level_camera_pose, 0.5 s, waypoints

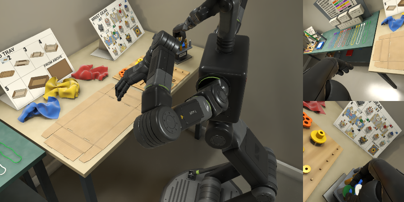R 137 910 1642, 3 99 11, -83 -4 56, 6, tips 15 32 124, 15 61 125, 7 45 63, -10 42 56, -22 42 51. L -77 682 870, 0 100 0, 100 0 7, 96, tips 15 12 123, 21 -106 124, 4 -106 125, -13 -107 122, -28 -104 102. Base. Camera 1069, -2 64 77, 100 3 0
R534728661503599511417496556006t500500500i500500500m500500500r500500500l500500500 L481670467500600500600500507096t500500500i500500500m500500500r500500500l500500500 B500500500

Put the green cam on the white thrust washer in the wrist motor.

R535729675494599514400494497000t502517495i502486496 L481671467500600499600500507096
